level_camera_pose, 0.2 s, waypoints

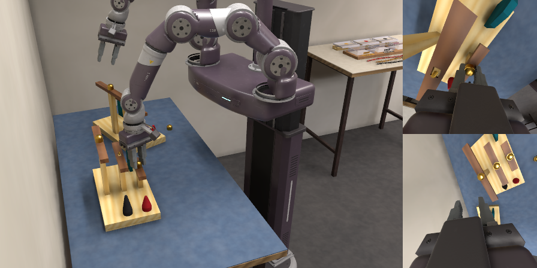R -358 481 1469, -34 94 0, 91 33 26, 40. L -214 722 1129, 0 100 0, 75 0 67, 24. Base. Camera 845, 0 48 88, 100 1 0
R410620617466594500591533526040 L446681532500600500575500567024 B500500500

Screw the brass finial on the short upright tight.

R411620617467594500591532526040 L446680533500600500588500548000
